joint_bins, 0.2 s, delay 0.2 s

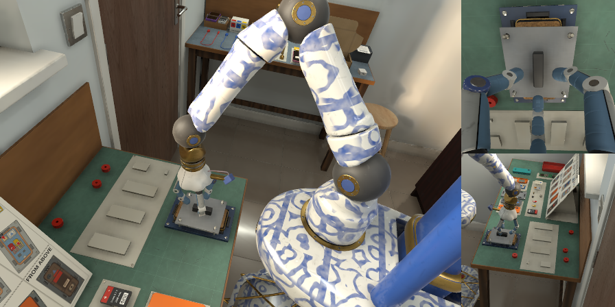R joints 27 38 40 123 -40 41 -27, 406 30 68, -12 -5 -99, 36 93 -9, 47, tips 0 -31 146, 27 16 147, -28 16 146. Torso joints 542. Base. Camera 213 526 737, 18 -72 -66, -93 -35 13

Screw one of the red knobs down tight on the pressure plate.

125 122 122 131 120 112 139 70 128 129 128 127 128 128 129 127 128 128 128 128 128
